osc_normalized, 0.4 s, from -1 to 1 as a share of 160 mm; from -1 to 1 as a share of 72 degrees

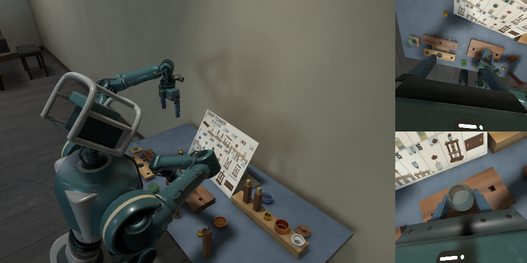R 427 76 76, 66 -19 -73, -26 -97 1, 54. L 466 267 370, 0 1 -100, 0 -100 -1, 110. Base. Camera -98 -717 924, 51 69 -51, 80 -60 -3

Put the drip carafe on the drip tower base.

[-0.016, 0.023, -0.016, 0.000, 0.000, 0.000, 0.19, 0.000, 0.000, 0.000, 0.000, 0.000, 0.000, -1.00, 0.000, 0.000, 0.000]
